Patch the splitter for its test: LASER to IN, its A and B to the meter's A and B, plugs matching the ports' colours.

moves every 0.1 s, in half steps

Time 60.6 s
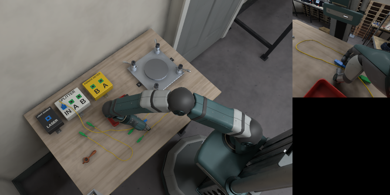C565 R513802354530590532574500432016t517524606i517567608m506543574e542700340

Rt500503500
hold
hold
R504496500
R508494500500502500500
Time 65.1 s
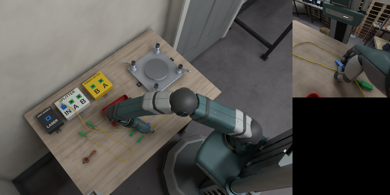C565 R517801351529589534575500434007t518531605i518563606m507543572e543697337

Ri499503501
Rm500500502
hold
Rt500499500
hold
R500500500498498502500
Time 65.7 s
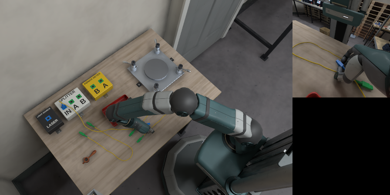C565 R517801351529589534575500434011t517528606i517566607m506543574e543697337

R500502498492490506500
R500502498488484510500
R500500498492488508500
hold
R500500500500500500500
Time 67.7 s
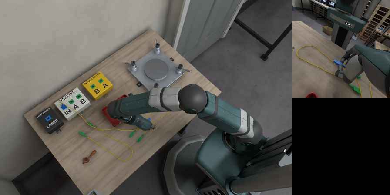C565 R517791350522593530580501440001t518534606i519557607m507543567e549688336

Rm500500497
hold
R500492500
R496462500502500502500m500501499
R486436496506502510500
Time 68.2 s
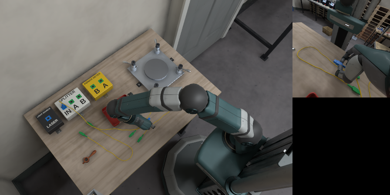C565 R517787350522593530580501440001t518534606i519557607m507543564e550686336

R462440490516510528500
R438458481524516546500
R424476477525522556500
R420486477521526560500t501508496i501492495m500501499
R420490481517528562500t501510495i501490494
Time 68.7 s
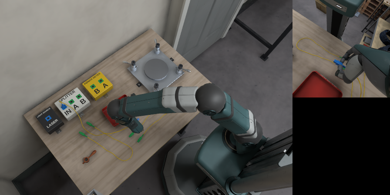C565 R499777346490588547560543432001t518534606i519557607m507544563e560674330

R420492481511530564500t501512494i502489493
R418494481507530564500t502514492i503487492
R418494479501530564500t502515491i503486491
R418494479497530564500t502516491i503485491
R420494479493530564500t502517490i503484490
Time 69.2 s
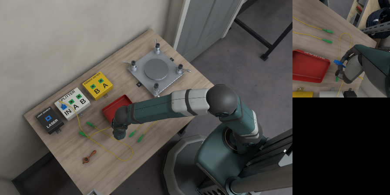C565 R476774341459570559506566425001t517535606i519557607m507545562e566669326

R420496477487528564500
R418496477483526564500
R418496477479524564500
R418496479477522564500
R410496483475520562500
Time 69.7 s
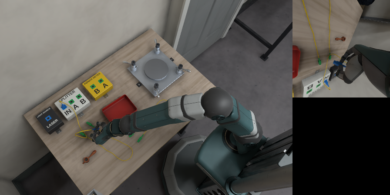C565 R453772336440550562454541421001t516535606i520557608m507545562e562672325

R402494493475516558500
R398496509480514544500
R400496525486510530500
R402494537494508518500
R406494543498508510500
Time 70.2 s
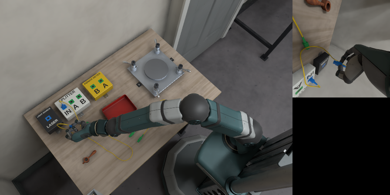C565 R427769340432538563435509424001t516535606i520557608m507545562e548687327

R407496549500506504500
R409498549500506500500
R416500545500506500500
R426506539
R438514531502502500500
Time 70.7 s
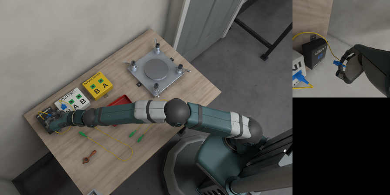C565 R404768352435537566431508428001t516535606i520557608m507545562e537708331

R450524525502502500500
R466530520t504517491i502483489
R480528512
R492516504t504515492i502485490
Rt503511495i501489493
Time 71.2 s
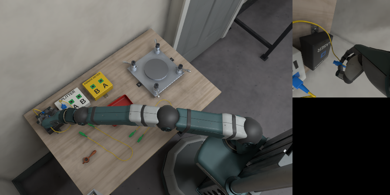C565 R395774356436537567430508429001t517535606i519557608m507545562e533727333

Rt503508496i501492495m500500499
hold
hold
Rm500500501
hold
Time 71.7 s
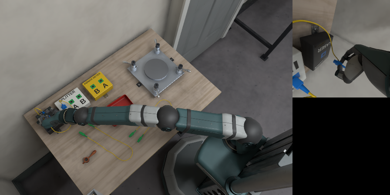C565 R395774356436537567430508429002t518534606i519557608m507545562e533727333

hold
hold
hold
hold
R502518502496502506500
R502536502494504510500
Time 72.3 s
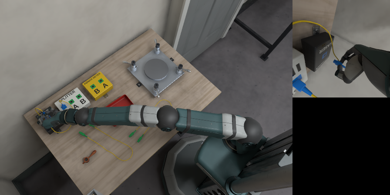C565 R395777357435536567430505429002t518534606i519557608m507545563e533727333

R502542502494504512500
R502534502494502510500
R502524502496502508500
R502516502
R500510500
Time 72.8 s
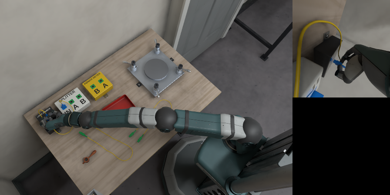C565 R396784357434534567428498430002t518534606i519557608m507545563e532732333

R500506500
R500504500
R500504500
R500504498498500500500
R498504498t501509496
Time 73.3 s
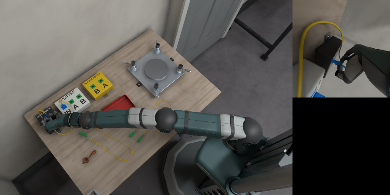C565 R396785357434534567428497430002t518534606i519557608m507545563e532733333

R498504498t501511495i501490494
R498504498t502513494i502488493
R498504498t503514493i503487492
R498504500t503516491i503485490
R500504498t504518490i504484489
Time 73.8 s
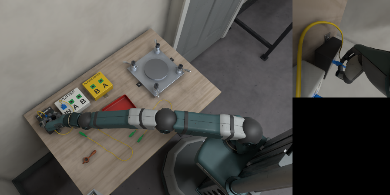C565 R395785356434535567428497430001t517535606i519557608m507545563e532735333

hold
R500506498
R498506500
hold
R500506502
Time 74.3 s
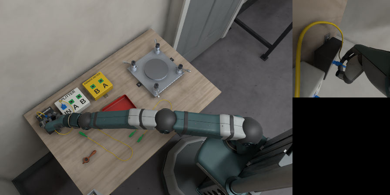C565 R395785356434535566429497430001t516535606i518557608m507545563e532735333

hold
hold
R500504500
hold
R498504500
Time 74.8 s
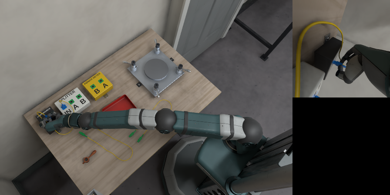C565 R395785356434535566429497430001t516535606i518557608m507545563e532735333

R496504500
R498504500
R500504498
hold
R500504500
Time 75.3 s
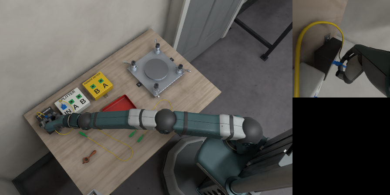C565 R395785356434535566429497430001t516535606i518557608m507545563e532736333

R500504502
hold
R500504500500500500500
hold
Rt505520488i504481486
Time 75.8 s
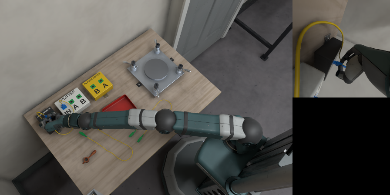C565 R395785356434535566429497430001t516535606i518557608m507545563e532736333

R502504502498502504500t506525483i506477481
R504504504494502506500t506526482
R504506506492502508500t506527482i506475480
R502508504494502508500
hold
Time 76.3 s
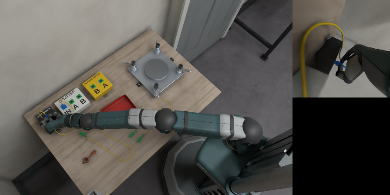C565 R395785356433534566428490432001t516535607i518557609m507545563e532735333

R502510500t506527481i506475479
R500512502
hold
R500514502
R500514500t505527480
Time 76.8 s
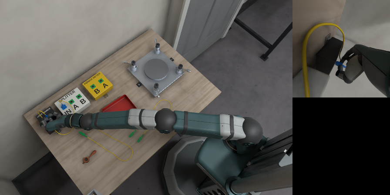C565 R395786357433533566428489432001t516535607i519557609m507545563e532735333

hold
hold
hold
R502512502
R502510502500500500500
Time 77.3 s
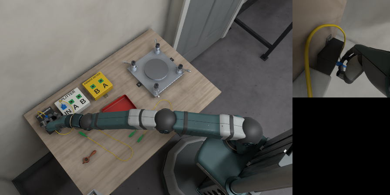C565 R395786356433534566428489432000t515536606i519557609m507545563e532736333

hold
R500508502t507527481i506473478
R500510502
R500512502
R500514502
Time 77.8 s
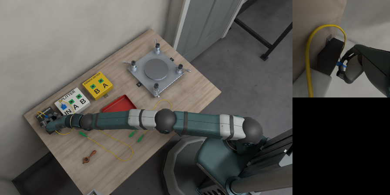C565 R395786356432533566428489432000t514536606i519558610m507545563e532736333

R500516502
R500518502
R500520502
hold
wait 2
R500512502t507526482i506474479
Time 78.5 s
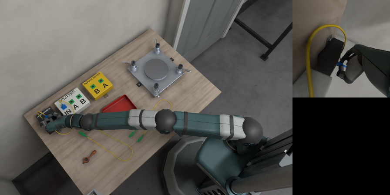C565 R395787356432533566428489432000t514536606i518558610m507545563e532737333

R500506500t507524484i506475481
R500504500t506518489i504482486m500499502
Rt504505497i501495494m500498507
R500502502t503495500i499505498m500499507
R500500500t503493501i499507498m500500506
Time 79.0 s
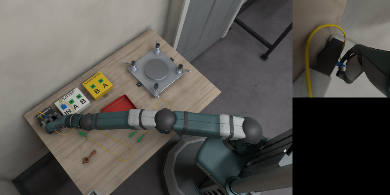C565 R395787356433534566428489432000t516535606i518558608m507543568e532736333

Rt503493501i499508499m500500503
R500494500500500500500i499504500m500500502
R500490502504500496500t500499500m500500504
R502486502508498490500i500499501
R502484500510498488500t499501500
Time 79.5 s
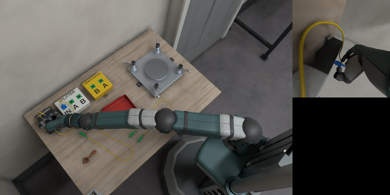C565 R395785356433534566428494431010t518529607i517565608m507543574e532734333

R500484500508498490500i500499500
hold
hold
hold
R500496498500500500500t500504500i500495500
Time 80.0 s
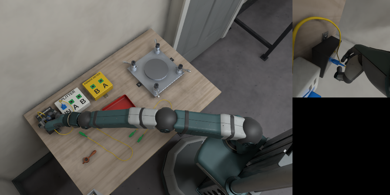C565 R395783356434535567429500430009t517530607i518564608m507544574e532732333

R498494498
Rt500504500i500495500
Ri501495500
R500502500t500502500i501495500
R500504500t500502500i501495500
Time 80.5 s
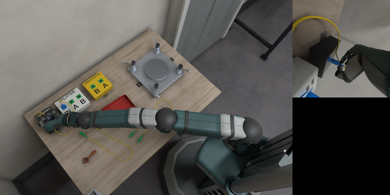C565 R395783356434535567429500430000t517535607i519556608m507544574e532732333

R500504502t500503500i500495500
R500504504i500495500
R500504504t500503500i500500499
R502506502t501501498i501498498m500500499
R500510502t501503497i501495497m500500497
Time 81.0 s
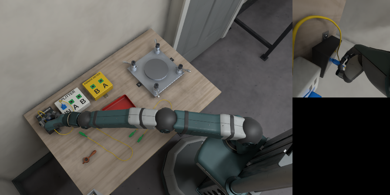C565 R395783357434534567429499430000t517537606i519554608m507544574e532733333

R500514500t501505496i501492496
R502518500i501493496m500500497
R502520500t501506497i502493496m500500497
R502524500m500500497
R502528500i501493496m500500497
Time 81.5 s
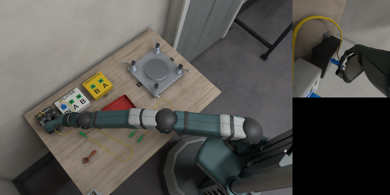C565 R395784356434534567429499430000t518537605i521553608m507544569e532735333

R502528502m500500497
R502526502
Rt501505498m500500497
R500522502
R500514502m500500497
R502506502
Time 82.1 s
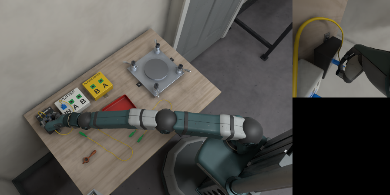C565 R395784356434534567429499430000t517537605i519552607m507544565e532736333

R502500502
R500494502m500501499
R500492502
R500492502
hold
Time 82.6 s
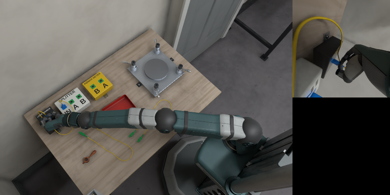C565 R395784357434535567429500430000t518537606i519552607m507545563e532734333

hold
hold
hold
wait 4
R502498500t500504498i501495497
R502500502t500502499i501498499
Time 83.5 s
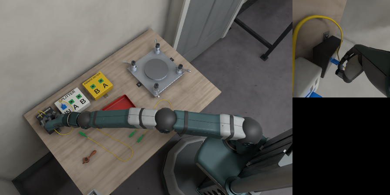C565 R395784357434534567429500430000t519537606i519552607m507545563e532734333

Rt500499500i500501500
R502498498t500497500i500503500
R514492486500498500500t500495500i499505500
R528488470500496498500t499498500m500499502
R536482464500496498500t499491502i498511500m500499505
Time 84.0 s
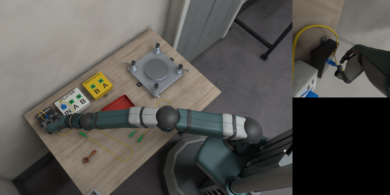C565 R399781353433534566430500429002t518534606i519557608m507544564e533726332

R538478462500496500500t499494501m500498507
R538470458500494500500m499499507
R538464458m499500506
R524476476
R508492492m500501503
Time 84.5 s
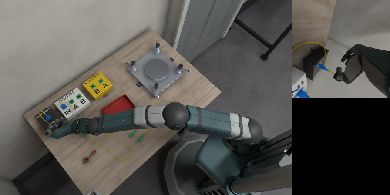C565 R407775344431534563433500426012t518528607i517566608m506543573e537708329

R500500500500500498500
hold
R500498502
R504500502498502500500t500504500i501495500
R532502494484504496500t500507498i501494498m500500499
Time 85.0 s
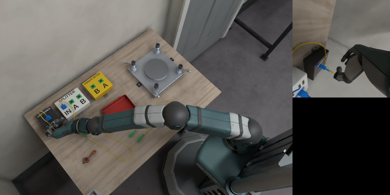C565 R408775344431536563432499427009t518530607i518564608m506544574e537707329

R568502487470508490500t500504500i501496500m500500501
R598504481458514484500t501507497i501494497m500500499
R616506477450518479500t500499501i500500501m500500501
R624508477446522477500t500502498i500495498m500500499
R624508477446526477500t499497502i499502502m500500501
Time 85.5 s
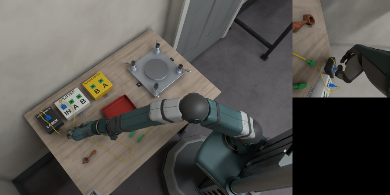C565 R437777338448570550420483442001t518535605i518559606m506543574e549686327

R624510479448528477500
R624510479450530475500
R624510479450532475500t500499500
R626510477452534476500i500501500
R626512477454536476500
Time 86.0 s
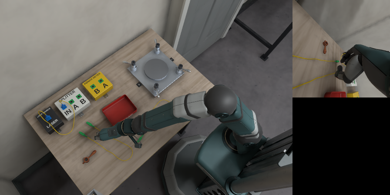C565 R471781331476594523405481476005t517533606i518561608m506544575e566670326

R624514479456538476500
R624514479458540478500
R620516479460540478500
R598524483470534480500
R570536489478524484500
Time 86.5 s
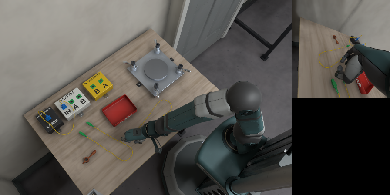C565 R501786324496600494401497512005t517533606i518562608m506544575e580661325

R534548494488514492500
R512552498
R502536500500500498500
hold
hold
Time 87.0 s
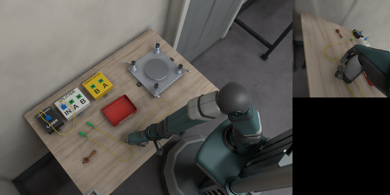C565 R504795324499600491401500516005t517533606i518562608m506544575e574664325

hold
hold
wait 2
R488510480500496500500
R478520462500490500500
R476524460500490500500
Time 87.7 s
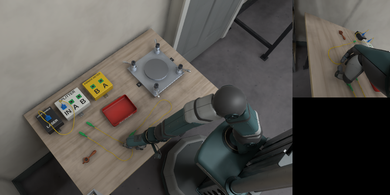C565 R501797319499600491401500512005t517533606i518562608m506544575e571666324

R482522468500492500500
R490522480
R498522492
R500514498
hold
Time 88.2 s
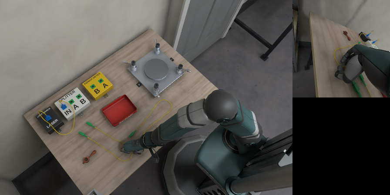C565 R499802316499600491400500509005t517533606i518561607m506544575e565670322

hold
Rt500505500i500496500
hold
Ri500496500
Ri500496501
Ri500496501
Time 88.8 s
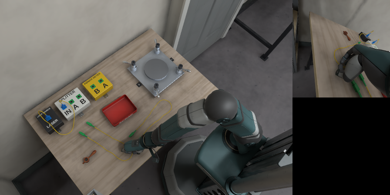C565 R499802316499600491400500509000t518537606i519557608m506543575e565670322

Ri500496500
Rt500502500i501495500
Ri501495500
Rt500503500
Rt500504500i500496499
Ri500496499
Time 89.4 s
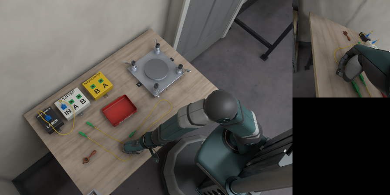C565 R499802315499600491400500509000t517539607i519551608m506543575e565670322

Rt501504498i501496498m500500499
Rt502514491i503486490m500500497
Rt504523483i505479482
Rt505526479i506476478m500500497
R500500500m500500497
R500490500m500500497
R500480500m500500497
R502474500t505526479m500500497
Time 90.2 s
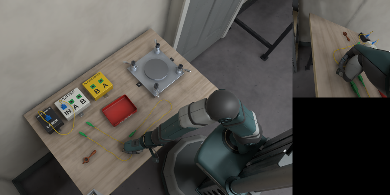C565 R499800315499600491400500509000t517540607i519551608m506544569e567668322

R500470500m500500497
R496458498496506502500t505527478m500500497
R492444494490512504500i506476477m500500497
R490424490486516504500m500500497
R488410490484518504500m500501498
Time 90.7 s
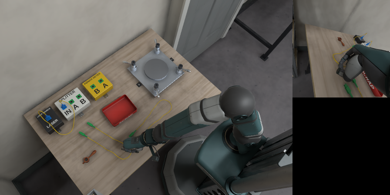C565 R498787314496599485401499517000t517540607i519551609m507544564e578662322

R488404488482520506500
R486404488480520506500m500501499
R484402488480520506500
R484402486480520506500
R484406484482518506500
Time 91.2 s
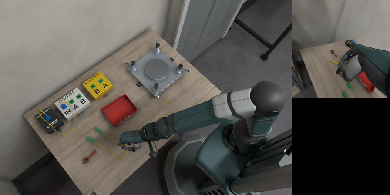C565 R494760310487594469406498535000t517541607i519551609m507545563e596655322

R480408482482516506500
R476414482484512506500
R474420480486510506500
R472426478488508506500
R472430478488506504500
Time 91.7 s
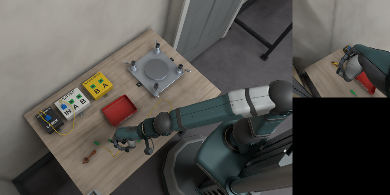C565 R487737305478588458411499546000t517541607i519551609m507545563e604653322

R470432476490504504500
R468432476490504506500
R466432474490504506500
R466434474490502506500
R468438476492502506500
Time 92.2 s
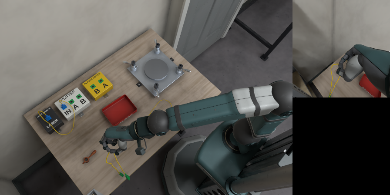C565 R478719298473583452413500549000t517541607i519551609m507545563e604654322

R474448480492502504500
R486468488
hold
R500498498
hold
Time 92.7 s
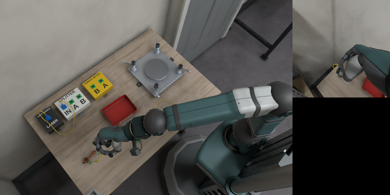C565 R475711295471581449414500550000t517541607i519551609m507545563e602654321

hold
hold
hold
hold
hold
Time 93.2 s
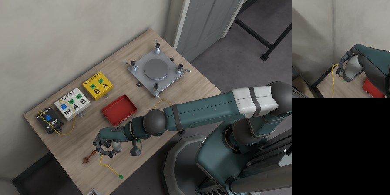C565 R475711295471581449413500550000t517541607i519551609m507545563e602654321

hold
hold
hold
hold
hold
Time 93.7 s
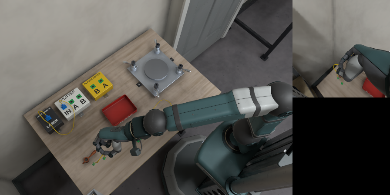C565 R475711295471581449413500550000t517541607i519551609m507545563e602654321

hold
hold
hold
hold
hold
